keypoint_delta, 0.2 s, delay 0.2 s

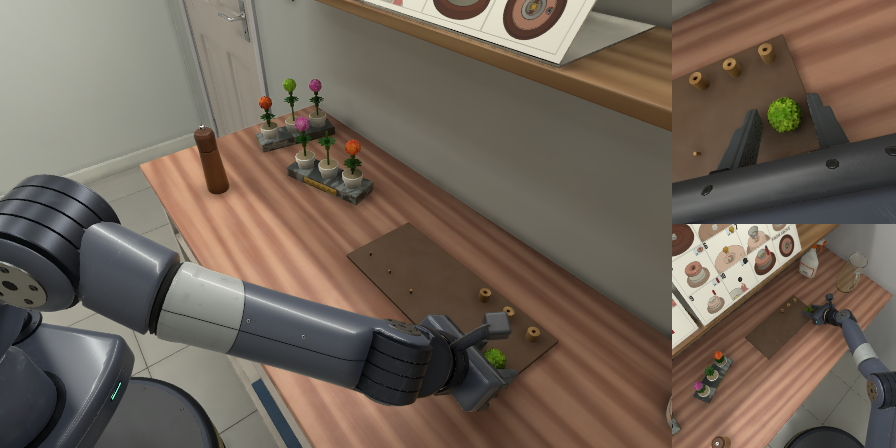R 190 536 317, 68 63 37, 48 0 -88, 46. Base. Camera 568, -3 66 75, 100 4 0

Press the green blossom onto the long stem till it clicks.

R500500500503500493496500505 B500500500
